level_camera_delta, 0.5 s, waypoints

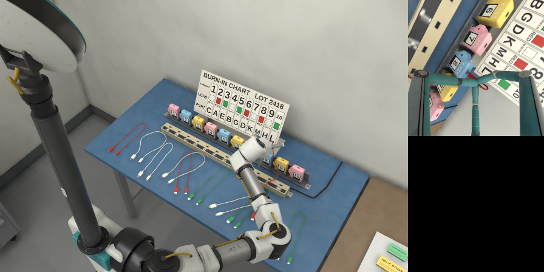R 233 1407 1149, 34 72 61, 35 -69 63, 0, tips 0 -2 164, 7 3 168, -7 3 167. Base. Camera 2300, -3 75 66, 100 4 0

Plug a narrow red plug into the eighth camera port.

R496498497500500501500t500503498i490495494m510496494 B500500500
